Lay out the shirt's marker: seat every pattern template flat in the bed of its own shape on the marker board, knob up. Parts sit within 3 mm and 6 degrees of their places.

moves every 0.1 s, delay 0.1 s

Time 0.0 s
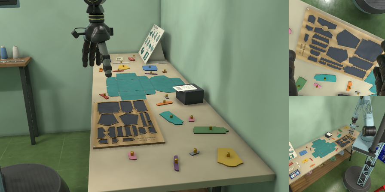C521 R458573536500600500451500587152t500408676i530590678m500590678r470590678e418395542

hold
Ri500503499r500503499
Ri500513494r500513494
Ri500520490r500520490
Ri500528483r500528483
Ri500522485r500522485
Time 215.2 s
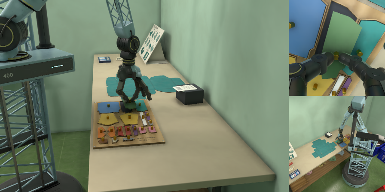C521 R483629590501600500590499543006t500483675i530595676m500512678r470595676e449452564

R492503504
R497502501500501501500
Rt500506498i500499500m500490496r500499500
Rt500503499i500501499m500494498r500500499
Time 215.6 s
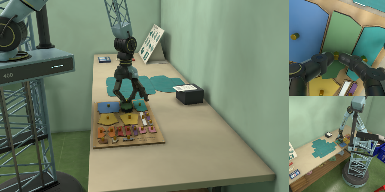C521 R481630591500600500592500540007t500483675i530594676m500513678r470595676e450453565

Ri500504498r500504498
Ri500506497r500506497
R501503500i500506498r500506497
R502507500
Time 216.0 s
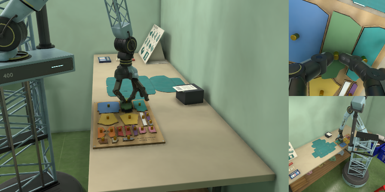C521 R481631591500600500592500540008t500482675i530600674m500513678r470599674e450453566

R501509500
R500508500i500501499r500502499
R499506500
R500504500
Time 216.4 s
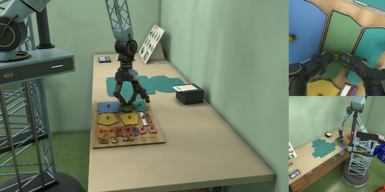C521 R481634591500600500592500540008t500482675i530602673m500513678r470602673e452455567

R500503500
R500502499
hold
hold
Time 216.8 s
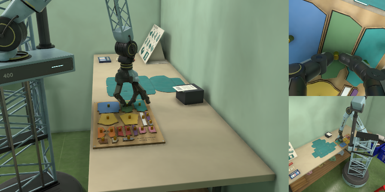C521 R481635591500600500591500540008t500482675i530602672m500513678r470602672e453456568

R499500500
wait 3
Rt500502500m500497499
R500499500t500500501m500499500
Rt500499500m500501500
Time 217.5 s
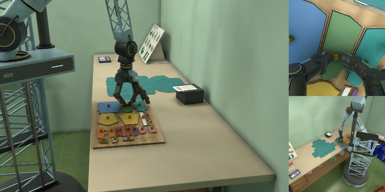C521 R481635591500600500592500540008t500482676i530602672m500513678r470602672e453456568

hold
R500499500t500499499m500501499
R500497500t500498500m500501500
R500493499t500494500i500501499m500505500r500501499
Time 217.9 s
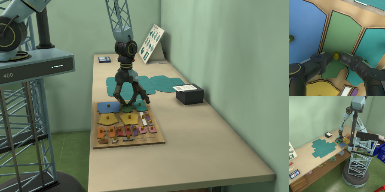C521 R481634591500600500592500540011t500480676i530602672m500515678r470602672e452456567

R499486499t500491500i500512493m500510500r500512493
R498470499i500515491m500510500r500517489
R497453499t500496500i500514490r500517489e469469475
R493441496i500511491r500511491e458462470
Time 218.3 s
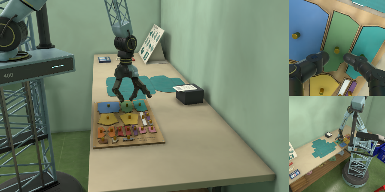C521 R481623591500600500592500540029t500472676i530616664m500524678r470617663e445448562

R488439493i500508493r500506495e452461470
R485449492i500506495r500504497e455467476
R484463491e464476483
R487479493i500502499r500501499e476486490
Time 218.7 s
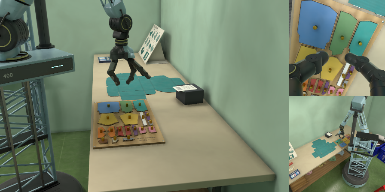C521 R475602588501600500591499540030t500472676i530623658m500525678r470625657e427434552

R491489495e487492494
R495496497r500502498e495497497
R498499498e499499498
Re500500499
